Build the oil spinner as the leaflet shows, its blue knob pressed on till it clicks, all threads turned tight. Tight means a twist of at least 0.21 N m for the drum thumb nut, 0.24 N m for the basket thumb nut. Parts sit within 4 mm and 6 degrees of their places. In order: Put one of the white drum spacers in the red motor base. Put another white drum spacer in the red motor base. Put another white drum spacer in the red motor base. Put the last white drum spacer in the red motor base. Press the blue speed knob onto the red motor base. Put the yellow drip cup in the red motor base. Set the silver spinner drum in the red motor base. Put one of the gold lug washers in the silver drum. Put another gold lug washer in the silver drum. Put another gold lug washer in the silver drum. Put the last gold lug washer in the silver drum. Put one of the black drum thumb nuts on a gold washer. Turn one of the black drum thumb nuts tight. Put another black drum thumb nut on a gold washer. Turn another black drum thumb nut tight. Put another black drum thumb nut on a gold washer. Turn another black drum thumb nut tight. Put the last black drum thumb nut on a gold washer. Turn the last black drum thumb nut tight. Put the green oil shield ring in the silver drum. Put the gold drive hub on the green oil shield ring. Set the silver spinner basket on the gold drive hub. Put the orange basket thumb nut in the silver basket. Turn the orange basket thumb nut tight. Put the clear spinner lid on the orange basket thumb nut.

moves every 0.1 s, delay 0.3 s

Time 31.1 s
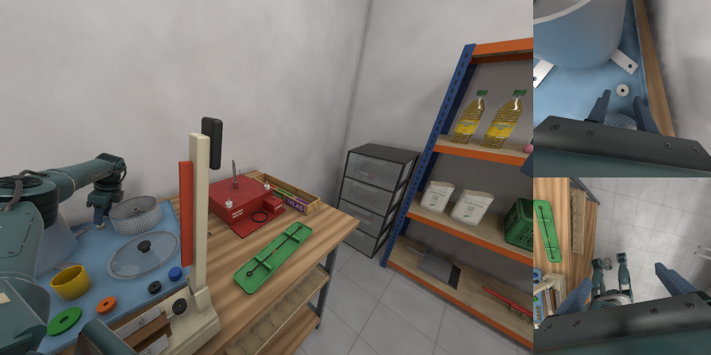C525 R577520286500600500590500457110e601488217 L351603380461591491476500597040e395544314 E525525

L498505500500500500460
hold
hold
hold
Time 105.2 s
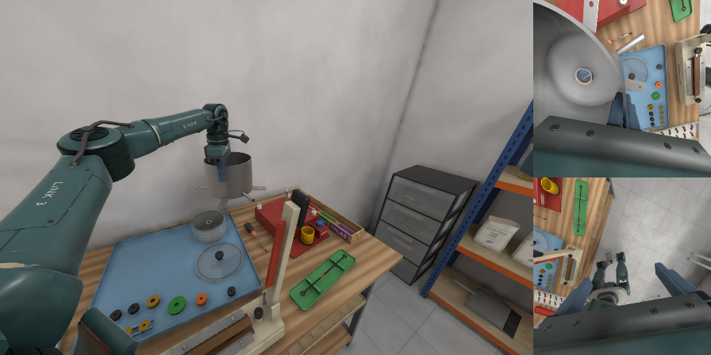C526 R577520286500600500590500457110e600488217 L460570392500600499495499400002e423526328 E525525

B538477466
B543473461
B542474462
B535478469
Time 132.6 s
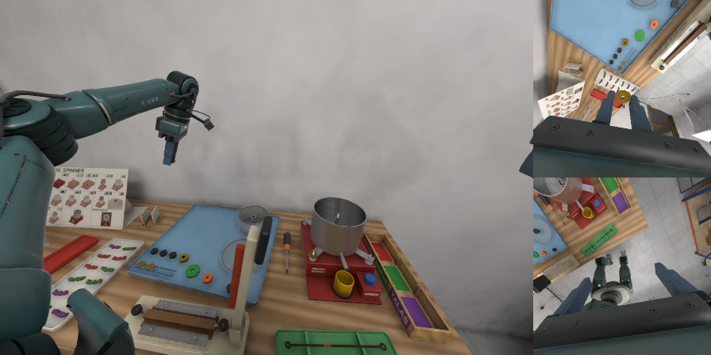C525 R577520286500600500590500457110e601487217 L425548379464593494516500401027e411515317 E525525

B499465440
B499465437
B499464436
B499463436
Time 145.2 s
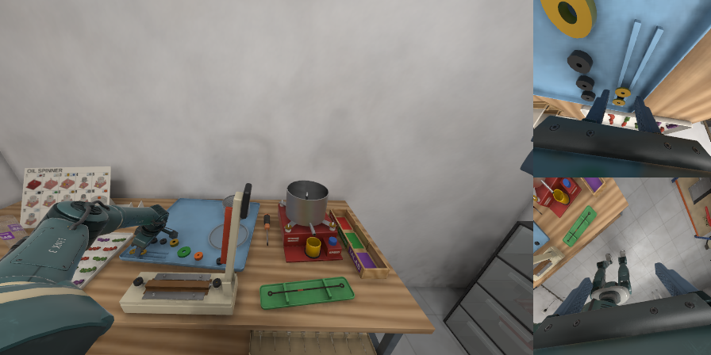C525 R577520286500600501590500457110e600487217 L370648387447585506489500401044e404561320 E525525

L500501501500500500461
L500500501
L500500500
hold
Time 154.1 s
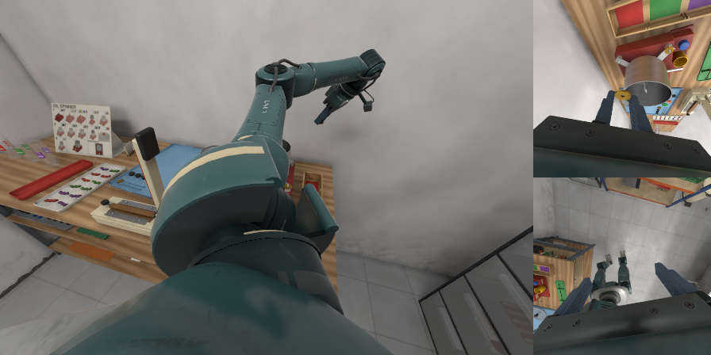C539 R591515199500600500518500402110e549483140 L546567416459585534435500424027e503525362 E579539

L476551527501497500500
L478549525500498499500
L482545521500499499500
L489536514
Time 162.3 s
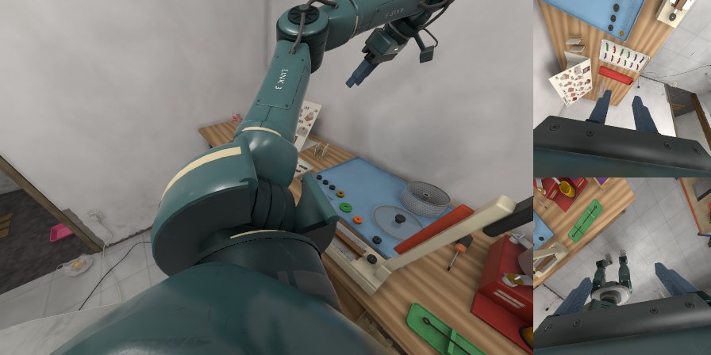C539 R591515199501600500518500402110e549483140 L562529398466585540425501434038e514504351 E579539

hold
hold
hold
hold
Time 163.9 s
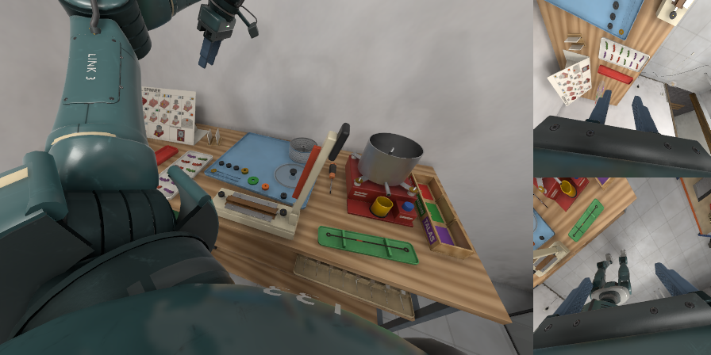C543 R590514262500600500574500433110e593481189 L449528403448585511479501402038e438503337 E542542

hold
hold
L498515502
L496531503
L493545505e483525506
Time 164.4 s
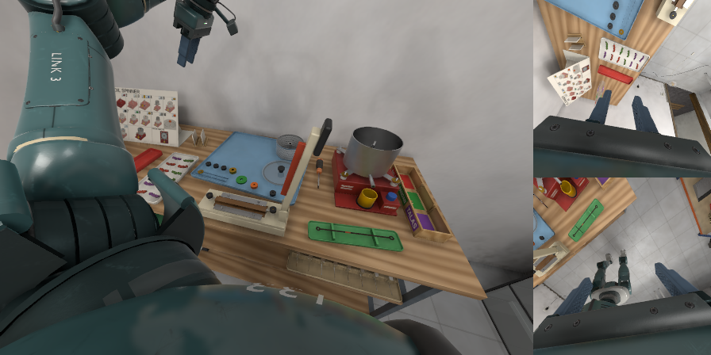C543 R589514266500600500577500436110e594481194 L440528401448585509484501401038e433503334 E539543

L492553506500501500500e482529507
L491558507e483531506
L491559507500501500500e487529505
L491560506500502500500e489530505
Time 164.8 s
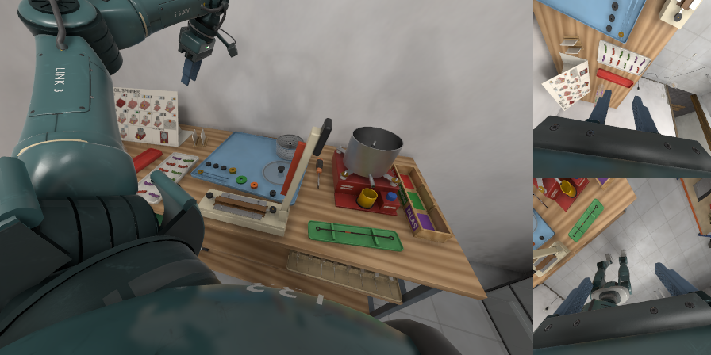C543 R589514266500600500577500436110e594481194 L438546403448585509483500401038e426512336 E539543

L492559506500503500500e490530503
L491558507500504500500e493525502
L491558507500504500500e495523501
L491559507500505499500e497523502
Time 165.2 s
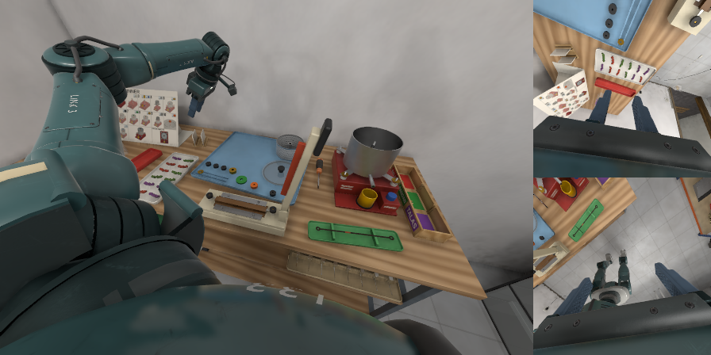C543 R589514266500600500577500436110e594481194 L434573406448585510481500402038e421525338 E539543

L490559507500506499500e499523503
L490559507500507500500e502520503
L491559507500507500500
L492555507501506500500
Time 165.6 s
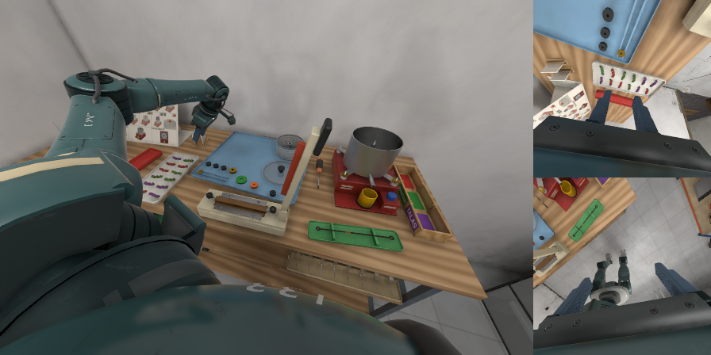C543 R589514266500600501577500436110e594481194 L430596409449585513475500403038e420533338 E539543

L493549506501504500500
L495538503500502499500
L497526502500501499500
L499513501
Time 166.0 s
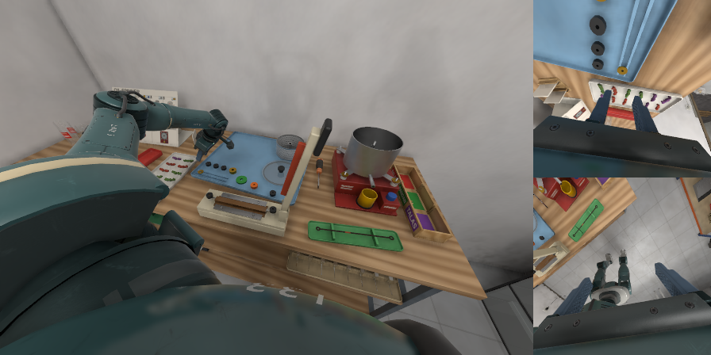C543 R589514266500600500577500436110e594481194 L426624412450584518466500406038e424543341 E539543

L499504500
hold
hold
hold
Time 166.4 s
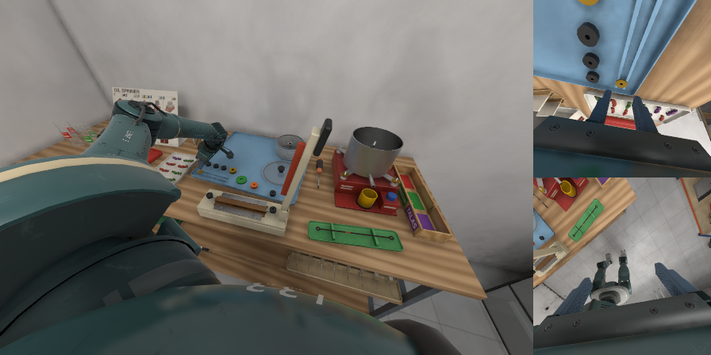C543 R589514266500600500577500436110e594481194 L425631412451585519465500406038e427547342 E539543

hold
L501499500
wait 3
L494509503
L488519506
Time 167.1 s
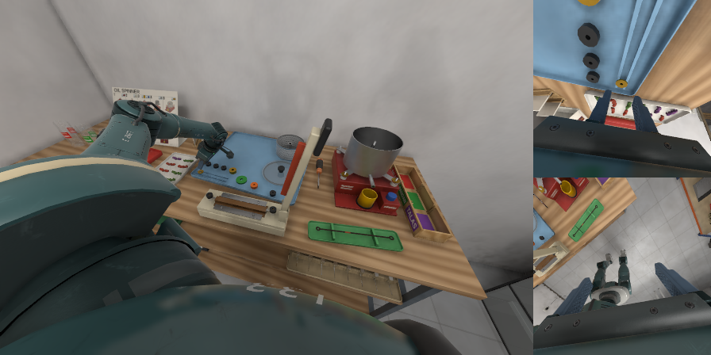C543 R589514266500600500577500436110e594481194 L425631412451585519465500406038e427546342 E539543

L486522506500501501500
L487520506
L490516504
L493512503
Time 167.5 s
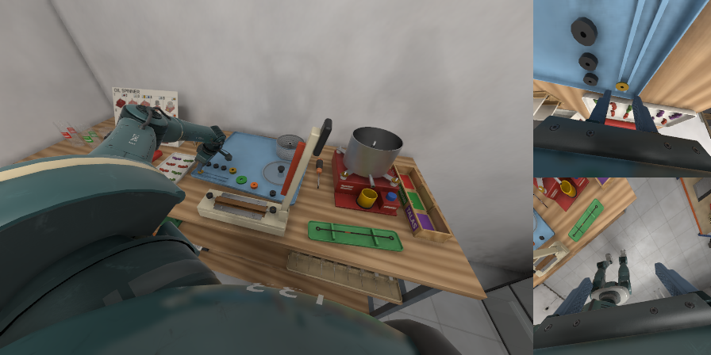C543 R589514266500600500577500436110e594481194 L422636414450585518465500406038e429549343 E539543

L496508502
L497505501500500500462
hold
hold
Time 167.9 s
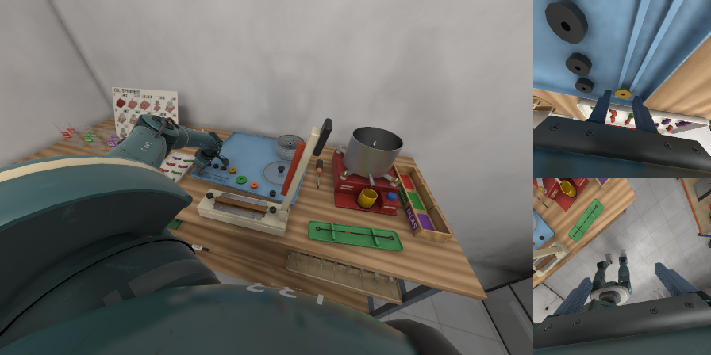C543 R589514266500600500577500436110e594481194 L418643416450585519464500407038e433556343 E539543

hold
L500497500500499500500
L501485498500497500500
L503472494500492500500
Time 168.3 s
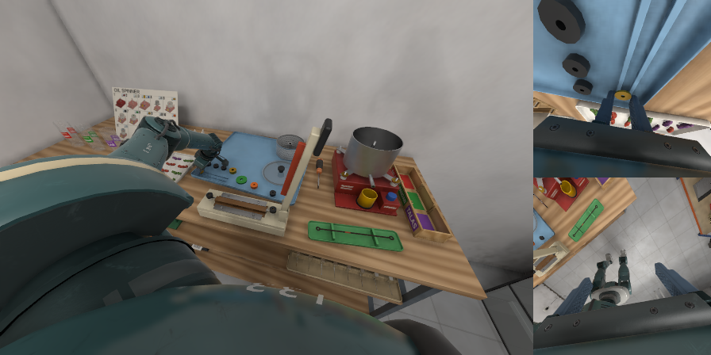C543 R589514266500600500577500436110e594481194 L418644416450585519464500407027e433556343 E539543

L507468487500482500500
L512470481500472500500
L514473477500468500500
L514475476500467500500
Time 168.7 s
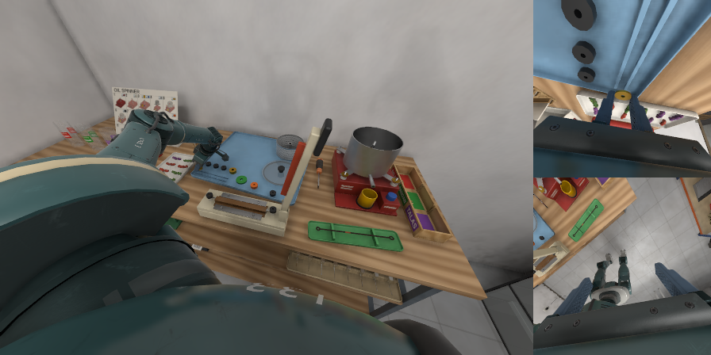C543 R589514266500600500577500436110e595481194 L419634413448585512478500402027e430550343 E539543

L515475476500467500500
L517475476499466500500
L517474476499467500500
L517473476500467500500e497487500
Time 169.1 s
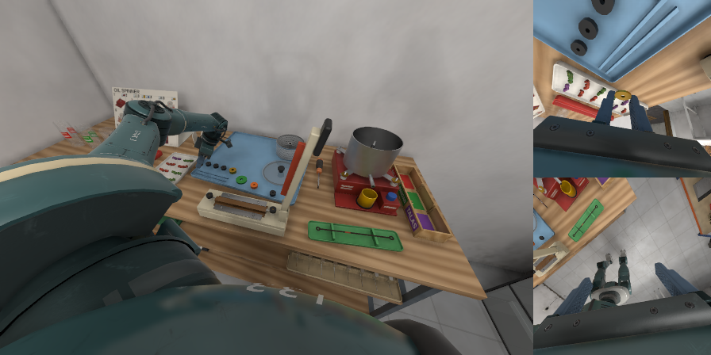C543 R589514266500600500577500436110e594481194 L425622403449585486528501404027e432546344 E539543

L518473475500467500500
L519473475499467500500
L520472476499466500500
L520472477500467500500
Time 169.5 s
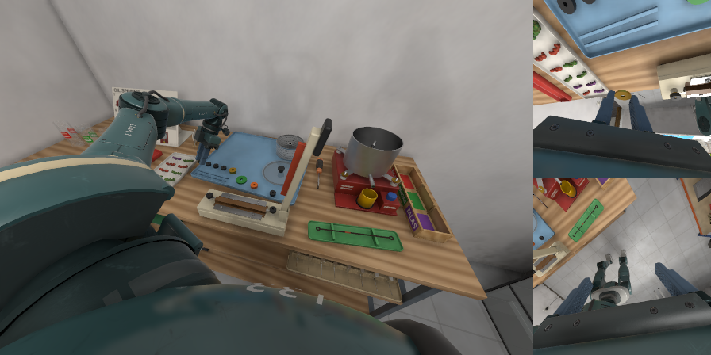C543 R589514266500600500577500436110e594481194 L433610392463585463571500429027e431542344 E539543

L519473478500470500500
L517476480500473500500
L514481485499478500500
L510487490499484500500
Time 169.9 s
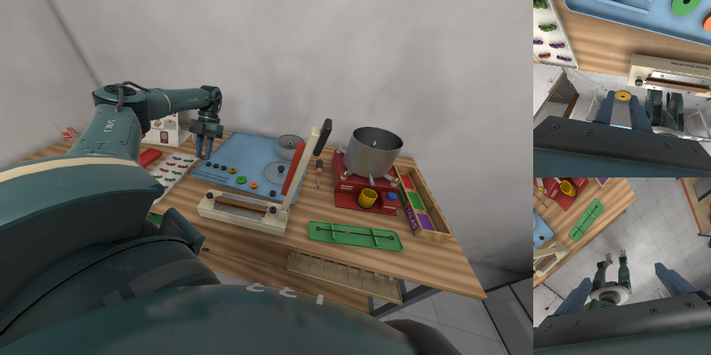C543 R589514266500600500577500436110e594481194 L441599382483585450594500467027e425539341 E539543

L505493495500491500500
L501498498
hold
hold
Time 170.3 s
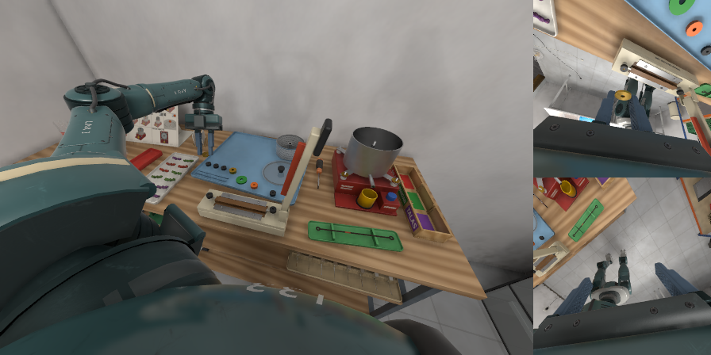C543 R589514266500600500577500436110e594481194 L446591376498585447600500496027e417537337 E539543

hold
hold
L500501500
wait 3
B502502496
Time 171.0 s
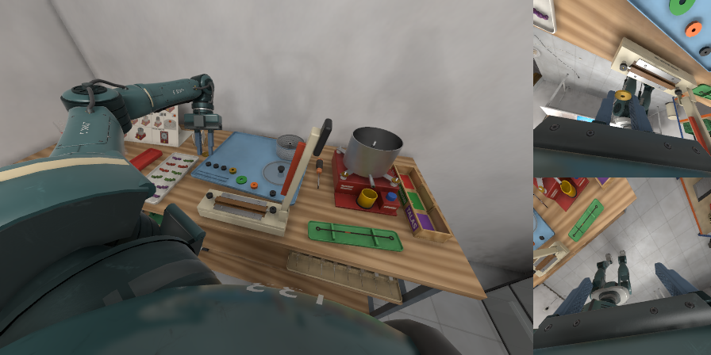C543 R589514266500600500577500436110e594481194 L446591376499585447600500497027e417538337 E539543

B507507484
B513514468
B519520453
L500501502 B525525442
B528528435
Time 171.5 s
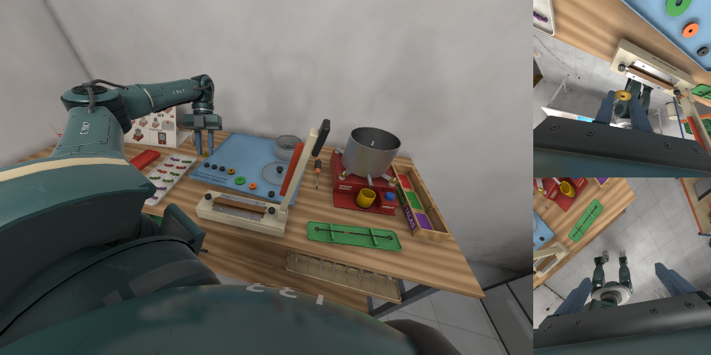C543 R589514266500600501577500436110e595481195 L446591376499585447600500497027e417538338 E539543

B529529434
B527527437
B524524444
B519519455
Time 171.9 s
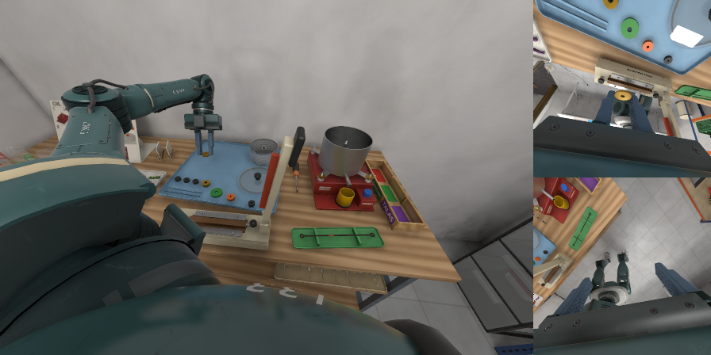C543 R589514266500600501577500436110e595481194 L446591376499585447600500497027e417538337 E539543

B512512470
B505506486
hold
hold
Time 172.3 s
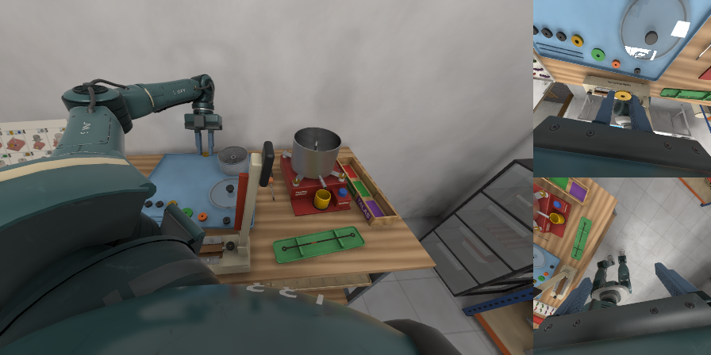C543 R589514266500600500577500436110e594481194 L446591376498585447600500497027e417537337 E539543

hold
hold
hold
hold
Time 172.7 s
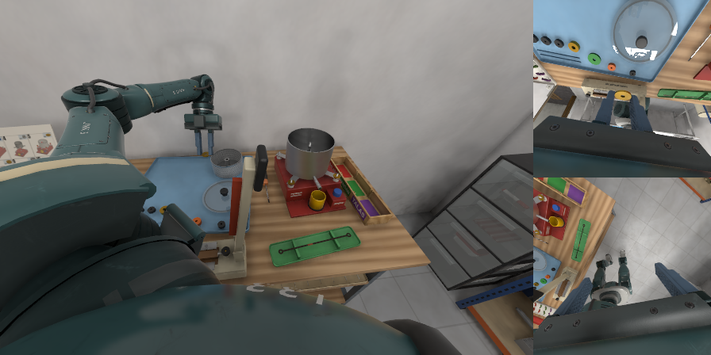C543 R589514266500600501577500436110e595481194 L446591376499585447600500497027e417538337 E539543

L510502506500492500500
L522504512500484500500
L532506518500478500500
L538506521501473500500
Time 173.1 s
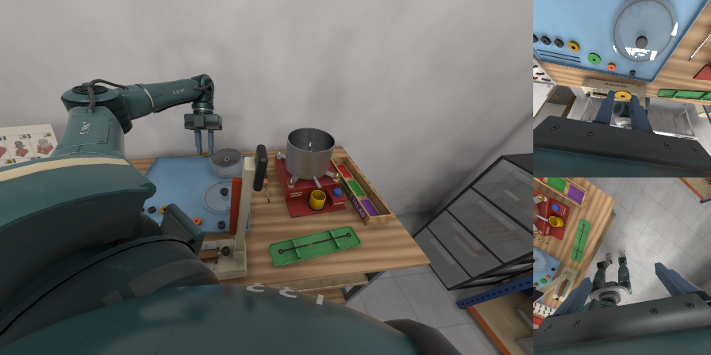C543 R589514266500600500577500436110e595481194 L447591377500585447600500499027e418538338 E539543

L540507523501470500500
L541507525500469500500
L541507525500469500500
L540507525500468500500
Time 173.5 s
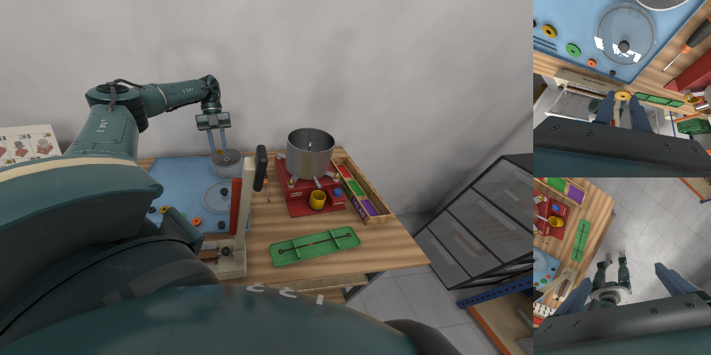C543 R589514266500600500577500436110e594481194 L459593383515585449596500529027e424538341 E539543

L538507525501468500500
L537507525501468500500
L536507525501469500500
L535506525500469500500
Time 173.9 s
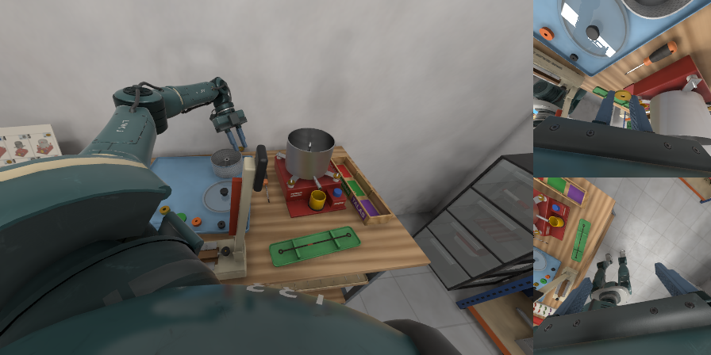C543 R589514266500600500577500436110e594481194 L479597396539585464567500574027e434541345 E539543

L534506524500468500500e507497503
L532507524501468500500
L531506524501469500500
L530507523500469501500
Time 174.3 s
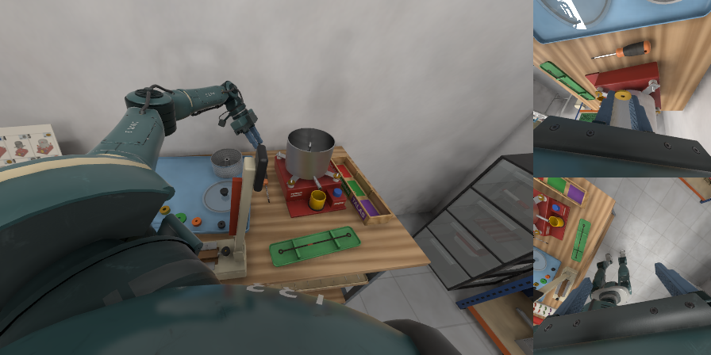C543 R589514266500600500577500436110e594481194 L494600405551585483531500595027e437542346 E539543

L529508522500470500500
L525511519501474500500
L516516513501483500500
L507519506500491500500
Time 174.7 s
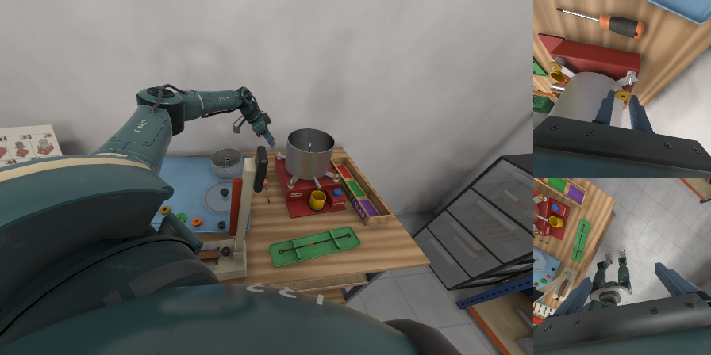C543 R589514266500600500577500436110e595481194 L510604417552585511478500597027e444541347 E539543

L501513503500496500500
hold
L500500500
hold
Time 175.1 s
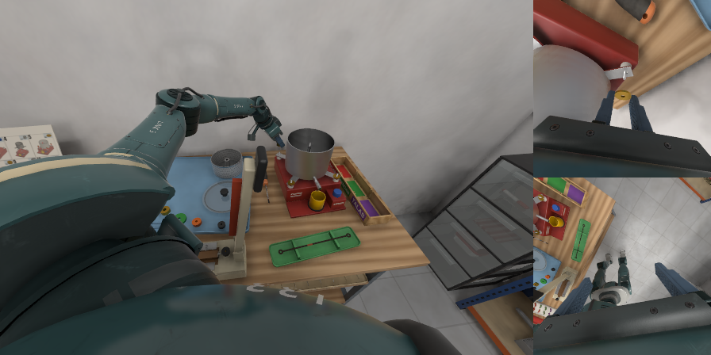C543 R589514266500600500577500436110e595481194 L516611421548585523456500590027e450544348 E539543

hold
hold
L500499499
hold
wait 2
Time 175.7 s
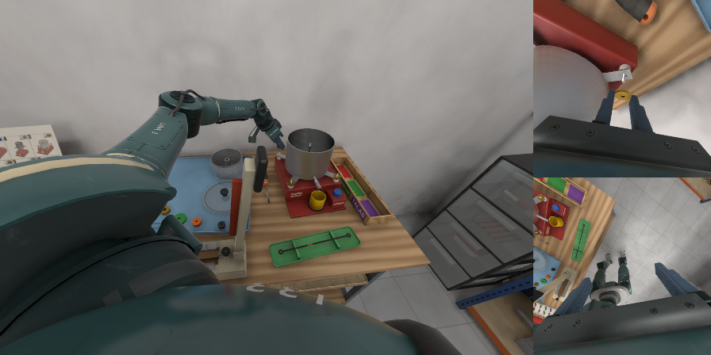C543 R589514266500600500577500436110e595481194 L516611422548585524456500590027e450544348 E539543

L500508499
L500516499
L501516499
L500511500
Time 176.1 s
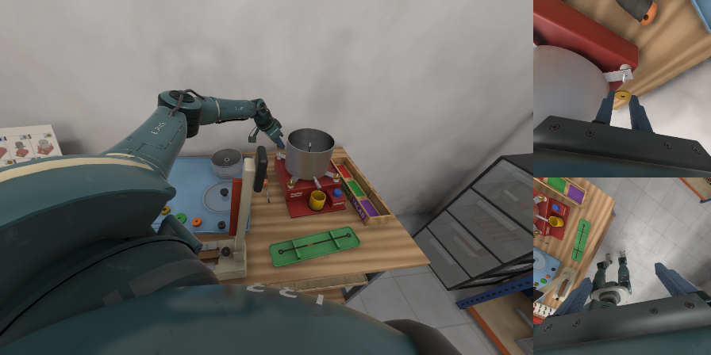C543 R589514266500600500577500436110e595481194 L516612421548585524456500590027e450544348 E539543

L500509500
L500508500
hold
hold
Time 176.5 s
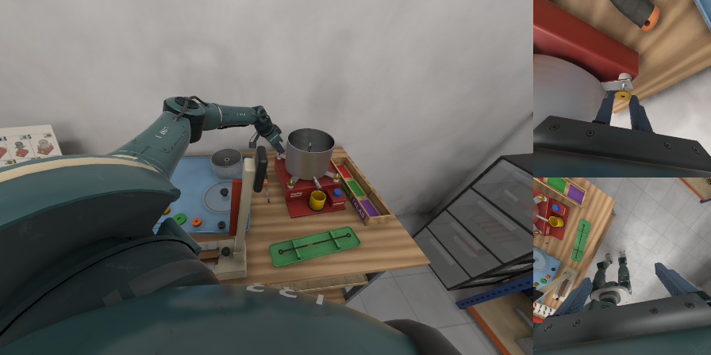C543 R589514266500600500577500436110e595481194 L516617421548585524456500590027e451547348 E539543

L500500499
hold
hold
L500502500
